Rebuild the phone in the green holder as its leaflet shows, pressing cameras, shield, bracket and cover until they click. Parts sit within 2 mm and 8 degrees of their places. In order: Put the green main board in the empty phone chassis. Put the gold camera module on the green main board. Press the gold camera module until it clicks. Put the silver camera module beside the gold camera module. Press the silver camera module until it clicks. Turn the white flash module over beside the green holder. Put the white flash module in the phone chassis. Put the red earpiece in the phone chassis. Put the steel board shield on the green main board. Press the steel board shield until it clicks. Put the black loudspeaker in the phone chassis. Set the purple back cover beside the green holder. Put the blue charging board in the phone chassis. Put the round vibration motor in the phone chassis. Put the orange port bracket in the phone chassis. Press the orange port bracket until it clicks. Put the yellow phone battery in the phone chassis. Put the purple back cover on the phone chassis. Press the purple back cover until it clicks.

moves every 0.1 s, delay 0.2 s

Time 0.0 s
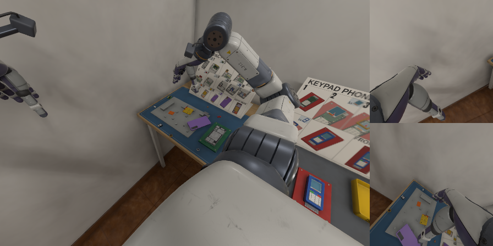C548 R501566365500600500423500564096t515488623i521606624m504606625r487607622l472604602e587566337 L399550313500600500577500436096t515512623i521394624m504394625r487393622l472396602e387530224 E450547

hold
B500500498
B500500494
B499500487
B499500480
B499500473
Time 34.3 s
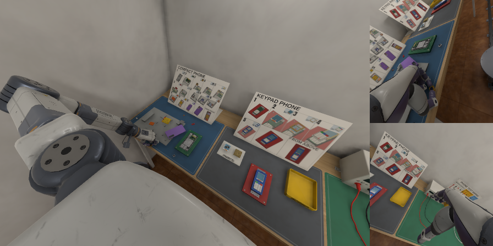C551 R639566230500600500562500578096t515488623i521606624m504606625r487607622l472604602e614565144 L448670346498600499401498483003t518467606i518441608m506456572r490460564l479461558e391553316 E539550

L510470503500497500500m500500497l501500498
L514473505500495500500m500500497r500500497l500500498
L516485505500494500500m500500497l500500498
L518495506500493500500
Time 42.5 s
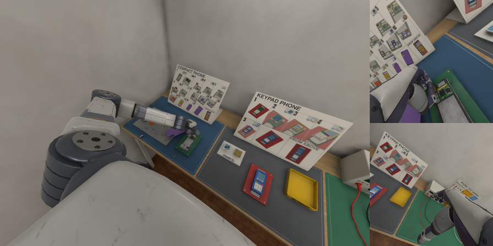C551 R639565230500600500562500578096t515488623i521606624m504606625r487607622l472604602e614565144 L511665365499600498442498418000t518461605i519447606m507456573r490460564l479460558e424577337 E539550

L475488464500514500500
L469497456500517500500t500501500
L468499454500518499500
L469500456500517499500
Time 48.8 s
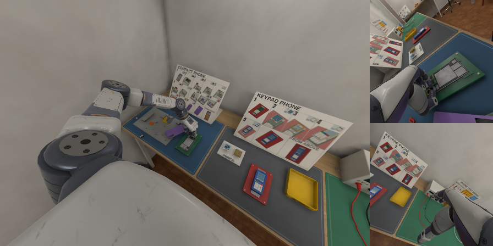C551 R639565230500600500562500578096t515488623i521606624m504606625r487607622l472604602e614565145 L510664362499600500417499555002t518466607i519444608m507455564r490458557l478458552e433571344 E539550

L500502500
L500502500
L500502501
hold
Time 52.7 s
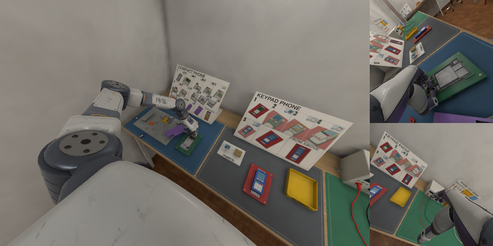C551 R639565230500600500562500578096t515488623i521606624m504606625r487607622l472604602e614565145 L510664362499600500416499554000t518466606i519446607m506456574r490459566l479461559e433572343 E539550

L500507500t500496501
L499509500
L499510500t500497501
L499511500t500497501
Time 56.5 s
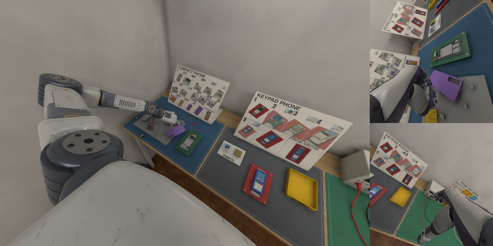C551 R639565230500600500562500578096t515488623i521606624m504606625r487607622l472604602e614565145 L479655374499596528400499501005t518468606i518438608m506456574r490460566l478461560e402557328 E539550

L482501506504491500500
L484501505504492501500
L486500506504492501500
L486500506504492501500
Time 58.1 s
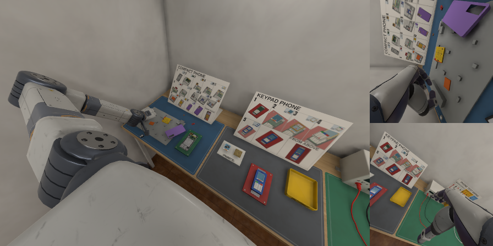C551 R639565230500600500562500578096t515488623i521606624m504606625r487607622l472604602e614565145 L436655391457578545427500431005t518468606i518438608m506456574r490460566l478461560e396552321 E539550

L467518515504487506500
L476521511502493504500
L484520507
L490516505500499501500
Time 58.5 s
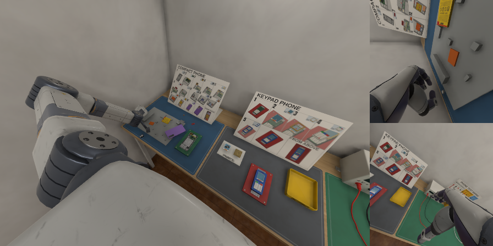C551 R639565230500600500562500578096t515488623i521606624m504606625r487607622l472604602e614565144 L417658398436568537450500413005t518468606i518438608m506456574r490460566l478461560e399559325 E539550

L494511503
hold
L499502500
hold
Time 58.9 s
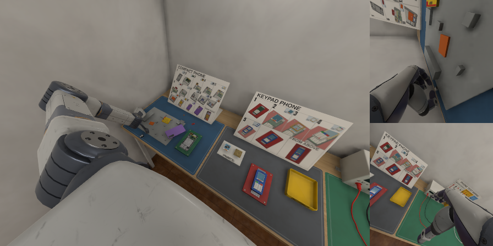C551 R639565230500600500562500578096t515488623i521606624m504606625r487607622l472604602e614565144 L412665401434566535453500412005t518468606i518438608m506456574r490460566l478461560e402563326 E539550

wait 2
L499502501
L498503502
L497504503
L497504503
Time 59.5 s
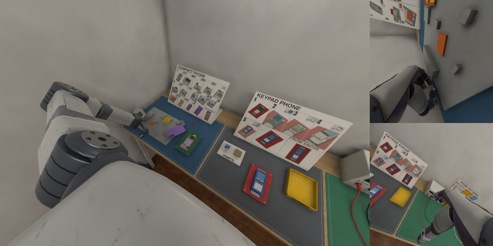C551 R639565230500600500562500578096t515488623i521606624m504606625r487607622l472604602e614565145 L411666401434566535453500412005t518468606i518438608m506456574r490460566l478461560e402564327 E539550

L497504502
L498504502
L498503502500500499500
L499502501
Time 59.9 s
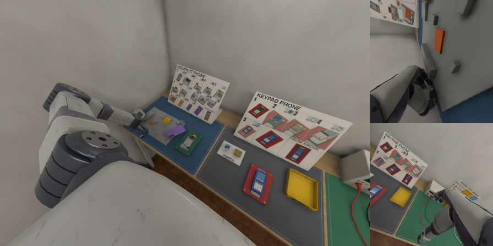C551 R639565230500600500562500578096t515488623i521606624m504606625r487607622l472604602e614565144 L410668402434566535453500412005t518468606i518438608m506456574r490460566l478461560e403565327 E539550

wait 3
Lt500499500i500501500
Lt500496500i500505500
hold
Lt500496500i500505500
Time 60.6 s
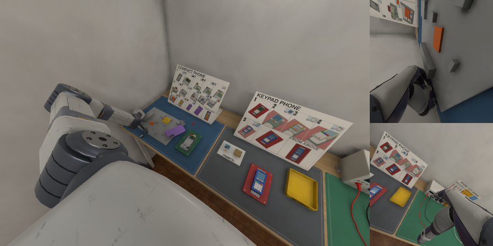C551 R639565230500600500562500578096t515488623i521606624m504606625r487607622l472604602e614565145 L409668403435567535453500412005t517467606i518438608m506456574r490460566l478461560e403566327 E539550

Li501505500
L499501500i501505500
Lt500504500i501505500
Lt500501499i500502498l501500499
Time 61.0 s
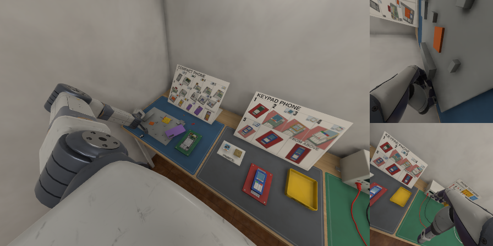C551 R639565230500600500562500578096t515488623i521606624m504606625r487607622l472604602e614565145 L409668403435567535453500412000t517463606i518443608m506456574r490460566l478461560e403566327 E539550

Lm500500497r500499498l501500498
Lt500497499i500502498r500500497l501500497
Lm500500497
Lm500500497r500500497l500500498
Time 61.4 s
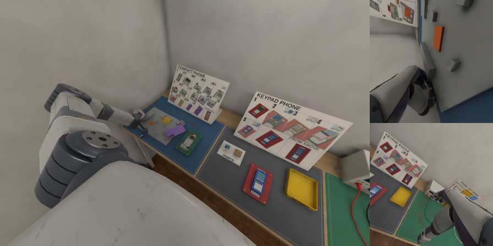C551 R639565230500600500562500578096t515488623i521606624m504606625r487607622l472604602e614565145 L409668403435567535453500412000t517464605i519445607m507456573r490460565l479461559e403566327 E539550

Ll500499498
Lm500500498
Lr499499499
hold
L500500500
L500499500
L500497500
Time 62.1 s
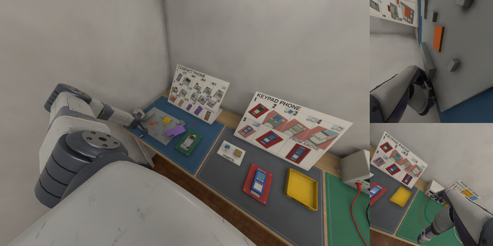C551 R639565230500600500562500578096t515488623i521606624m504606625r487607622l472604602e614565145 L409668403435567535453500412000t517464606i519445607m507456569r490459561l479460555e403566327 E539550

L500495501
L500494501
L500494500
L500495500
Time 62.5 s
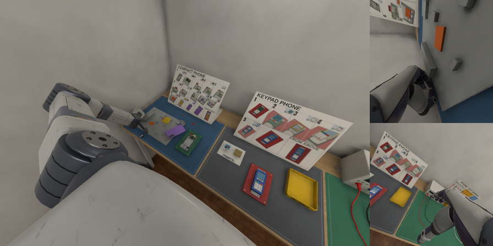C551 R639565230500600500562500578096t515488623i521606624m504606625r487607622l472604602e614565144 L409667403435567535453500412000t517464606i519445607m507456569r490459561l479460555e403565327 E539550

hold
hold
L500499500
L500495500
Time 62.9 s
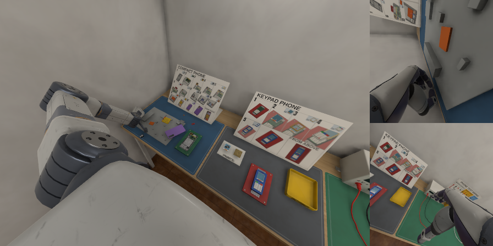C551 R639565230500600500562500578096t515488623i521606624m504606625r487607622l472604602e614565145 L409666403435567535453500412000t517464606i519445607m507456569r490459561l479460555e402564326 E539550

L500488500
L501480500
L504474499499500499500
L516473496497500496500
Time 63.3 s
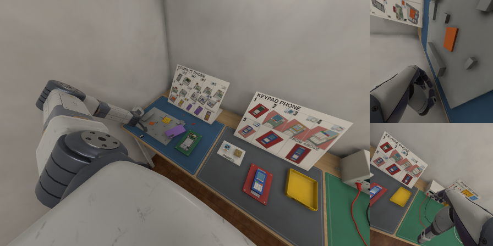C551 R639565230500600500562500578096t515488623i521606624m504606625r487607622l472604602e614565144 L409662403435567535453500412000t517464606i519445607m507456569r490459561l479460555e401562326 E539550

L530477493495500492500
L543487489494500489500
L551495488493500486500
L555499487492500485500
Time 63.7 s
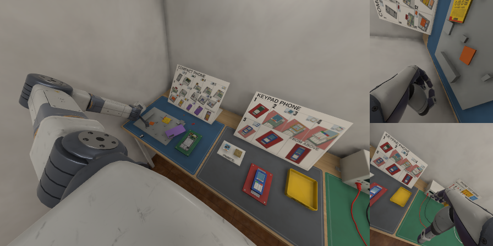C551 R639565230500600500562500578096t515488623i521606624m504606625r487607622l472604602e614565145 L419652401440574532453500412000t517464606i519445607m507456569r490459561l479460555e397555323 E539550

L554499488492500486500
L554499487492500485500
L554499487492500485500
L554499487492500485500
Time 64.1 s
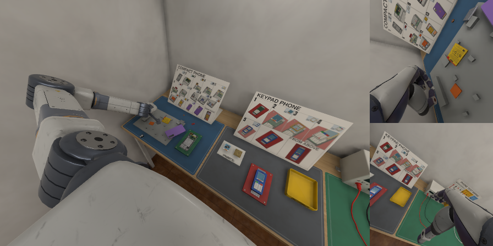C551 R639565230500600500562500578096t515488623i521606624m504606625r487607622l472604602e614565144 L442652394457588523453500412000t517464606i519445607m507456569r490459561l479460555e399556324 E539550

L554500488492500486500
L553500487492500486500e514510511
L554500487492500485500e516510512
L554500487492500485500e516511511
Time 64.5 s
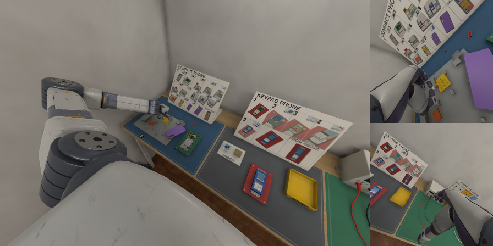C551 R639565230500600500562500578096t515488623i521606624m504606625r487607622l472604602e614565145 L466652389477597512453500412000t517464606i519445607m507456569r490459561l479460555e403560328 E539550

L554500487492500485500e517512511
L553500488492500485500
L554500488492500485500
L553501487492500485500
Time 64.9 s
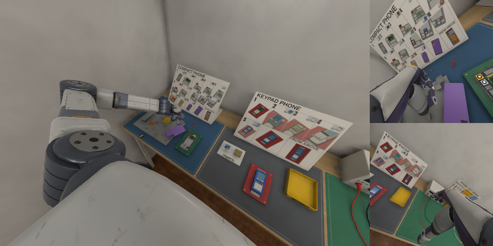C551 R639565230500600500562500578096t515488623i521606624m504606625r487607622l472604602e614565145 L490652383499600500453500412000t517464606i519445607m507456569r490459561l479460555e410564333 E539550

L553501487492500485500
L554501487493500485500
L552501488493500486500
L549501488493500487500e526516507
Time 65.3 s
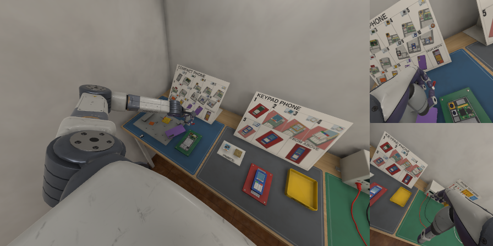C551 R639565230500600500562500578096t515488623i521606624m504606625r487607622l472604602e614565144 L514652377521597488452500412000t517464606i519445607m507456569r490459561l479460555e418571337 E539550

L544502490494500488500e524515505
L536510491495500490500e522518502
L528519493496499492500e520520499
L517524496497499495500e516519497
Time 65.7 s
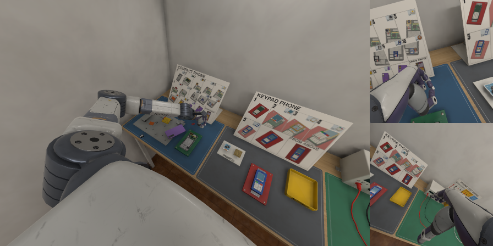C551 R639565230500600500562500578096t515488623i521606624m504606625r487607622l472604602e614565144 L535653372538590479452500412000t517464606i519445607m507456569r490459561l479460555e429579339 E539550

L507525498499500498500
L501524499
L500519500
L499514501
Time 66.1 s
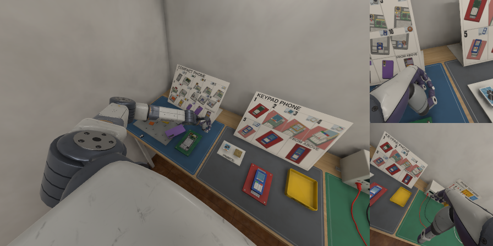C551 R639565230500600500562500578096t515488623i521606624m504606625r487607622l472604602e614565144 L542663370543587476453499412000t517464606i519445607m507456569r490459561l479460555e436586338 E539550

L500510500
L500505500
hold
hold
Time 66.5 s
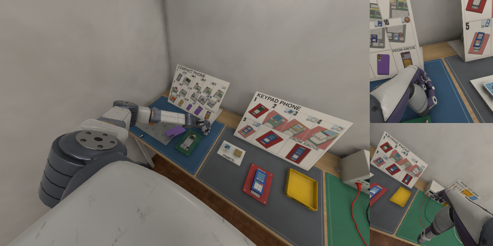C551 R639565230500600500562500578096t515488623i521606624m504606625r487607622l472604602e614565144 L542668370543587476453500412000t517464606i519445607m507456569r490459561l479460555e438590337 E539550

hold
hold
L500501500
hold
L500502500
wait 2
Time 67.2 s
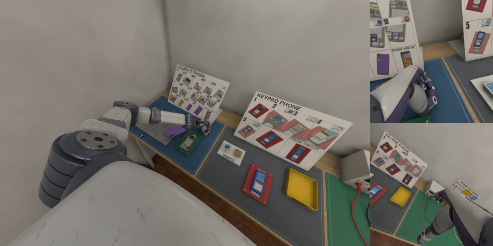C551 R639565230500600500562500578096t515488623i521606624m504606625r487607622l472604602e614565144 L542669370543587476453500412000t517464606i519445607m507456569r490459561l479460555e438590337 E539550

L500501500
hold
hold
hold
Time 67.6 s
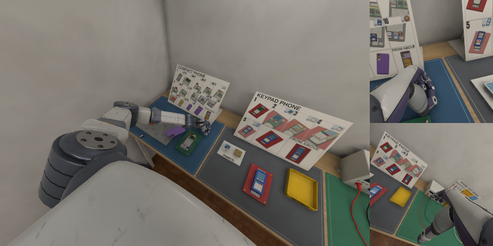C551 R639565230500600500562500578096t515488623i521606624m504606625r487607622l472604602e614565145 L542669370543587476453500412000t517464606i519445607m507456569r490459561l479460555e439590337 E539550

Li500501500
Lt501500500i500501500
Lt500502500i500498500
Lt500505500i500495500
Lt499506501i499495500
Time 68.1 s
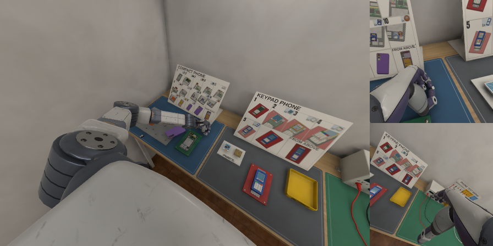C551 R639565230500600500562500578096t515488623i521606624m504606625r487607622l472604602e614565145 L542669370543587476453500412000t517464606i519445607m507456569r490459561l479460555e439590337 E539550

Lt500503500i499494500m500500502r500500502l500500501
Lm500500504l500501502
Lm500501503l500501503
L500499500m500500502r500500502
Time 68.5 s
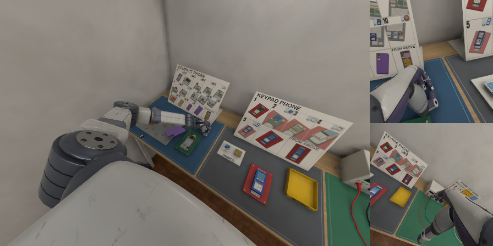C551 R639565230500600500562500578096t515488623i521606624m504606625r487607622l472604602e614565144 L542669370543587476453500412006t517469606i518440607m507456569r490459561l479460555e439591337 E539550

L500498500t500500501m500500502r500500502
L500497500r500500502l501500502
Lr500500502
hold
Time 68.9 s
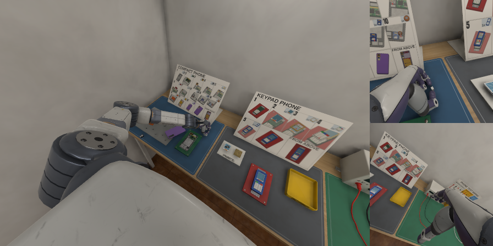C551 R639565230500600500562500578096t515488623i521606624m504606625r487607622l472604602e614565144 L542669370543587476453500412006t517469606i518438607m507457572r490459564l478461558e438590337 E539550

hold
L500498500502500503500
L500496500503499506500
L501494499505498510500
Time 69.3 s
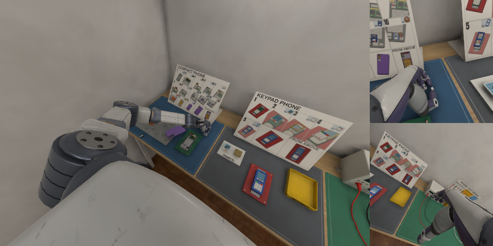C551 R639565230500600500562500578096t515488623i521606624m504606625r487607622l472604602e614565144 L542668370543587477453500412007t517469607i518438607m507457573r490459566l479461560e438590337 E539550

L502494499508498515500
L503495499510498520500
L503497498511497523500e527498507
L503498498513496526500
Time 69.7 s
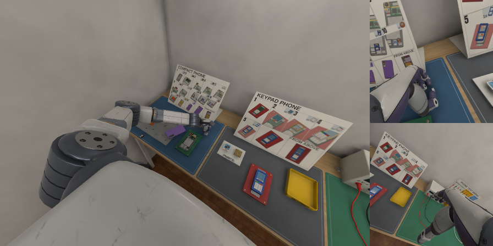C551 R639565230500600500562500578096t515488623i521606624m504606625r487607622l472604602e614565145 L541666370527595486455500411007t517469607i518437607m507457573r490459566l479461560e440590338 E539550

L503498498514496529500
L503499498513496529500
L502500498511497528500
L502501499510497525500e546501497
